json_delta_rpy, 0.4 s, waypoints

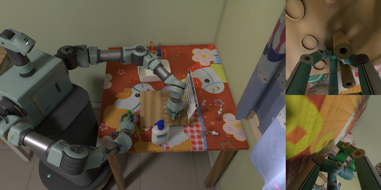R 386 213 22, -36 84 -40, -14 38 92, 28, tips 0 29 103, 18 7 152, -17 4 151. L 600 338 23, 0 0 -100, 69 73 0, 7, tips 0 12 146, 11 -6 146, -9 -5 146. Base. Camera 828 -375 1102, -32 55 -77, 88 48 -3

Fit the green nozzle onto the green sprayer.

{"right": {"position": {"x": 0.0, "y": -0.1, "z": -0.5}, "rotation": {"roll": -0.1, "pitch": 0.0, "yaw": 0.0}, "grip": 0.09, "thumb": {"thumb_x": 0.0, "thumb_y": -0.4, "thumb_z": -0.6}, "index": {"index_x": -17.4, "index_y": -5.6, "index_z": -7.1}, "middle": {"middle_x": 15.9, "middle_y": -2.8, "middle_z": -5.5}}, "left": {"position": {"x": -0.5, "y": -0.8, "z": 43.4}, "grip": 0.00, "thumb": {"thumb_x": 0.0, "thumb_y": -6.7, "thumb_z": -3.5}, "index": {"index_x": -9.8, "index_y": 5.5, "index_z": -5.9}, "middle": {"middle_x": 9.7, "middle_y": 5.3, "middle_z": -5.8}}, "base": {"forward": 0.1, "left": 0.0, "turn_left": 0.0}}
